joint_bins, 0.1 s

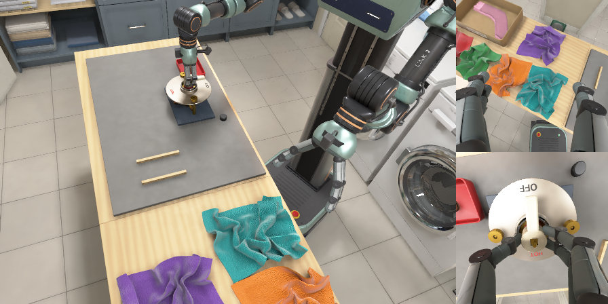R joints -3 36 103 37 -97 -55, 410 -395 135, 2 2 -100, 45 89 2, 28, tips 0 -22 144, 12 23 146, -12 24 146. L joints 24 0 113 0 -102 90, 602 241 349, 58 0 -81, 0 -100 0, 126, tips 0 75 145, 12 -74 147, -12 -74 147. Torso joints 861. Base. Camera 1025 380 933, -47 -41 -78, -72 69 7

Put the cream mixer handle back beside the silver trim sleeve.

127 128 130 128 129 129 26 128 128 128 128 128 128 128 128 128 128 129 129 129 128 129 255 128 128 128 128 128 128 128 128 128 128 128 128 128
